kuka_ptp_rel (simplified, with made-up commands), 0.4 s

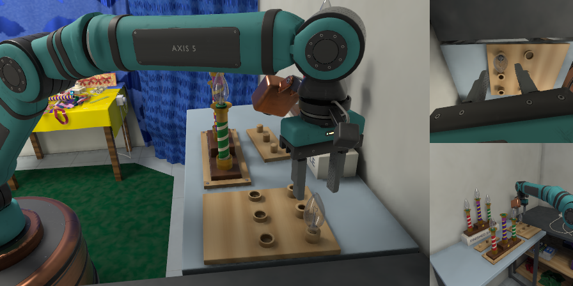R joints 28 41 48 0 91 -128, 921 -472 120, 0 1 -100, -98 -17 0, 50. Camera 739 -896 430, 5 89 -45, 99 -9 -6

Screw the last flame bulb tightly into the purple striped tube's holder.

PTP_REL {A1 0.03, A2 -0.23, A3 4.52, A4 0.03, A5 -4.24, A6 -0.06}
GRIP(46.8)
